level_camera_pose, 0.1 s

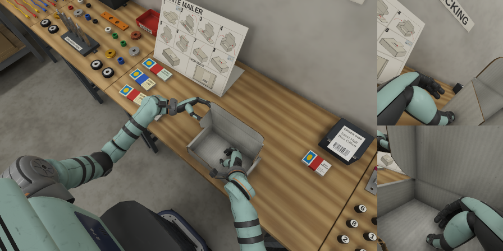R 69 810 291, -42 82 39, 58 -9 81, 22, tips 13 21 104, 18 57 105, 3 55 104. L 9 696 411, 75 14 -64, -65 0 -76, 35, tips 12 -17 104, 17 -65 106, 3 -65 105. Base. Camera 1678, -7 88 47, 100 8 0
R517703323458582539558491581022t500500500i500500500m500500500 L502674353575514436435500424035t500500500i500500500m500500500 B500500500

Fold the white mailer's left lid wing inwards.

R517705323457582538559493581028m497513505 L507673350575514435435500424041t503506501i500499500
